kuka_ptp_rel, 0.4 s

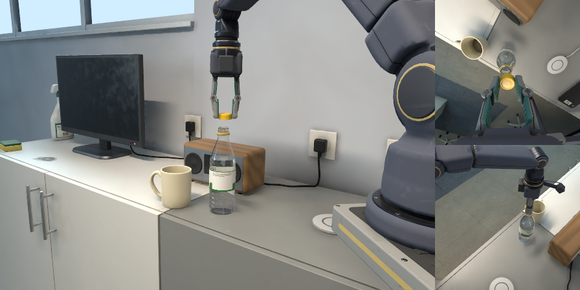R joints -10 43 10 66 -7 72 -152, 619 140 251, 0 0 -100, -15 -99 0, 30. Camera -197 270 348, 97 -13 -21, -13 -99 2

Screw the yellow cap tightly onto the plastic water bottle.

PTP_REL {A1 -0.20, A2 1.53, A3 0.13, A4 -1.41, A5 -0.16, A6 0.03, A7 -0.28}
GRIP(0.3)
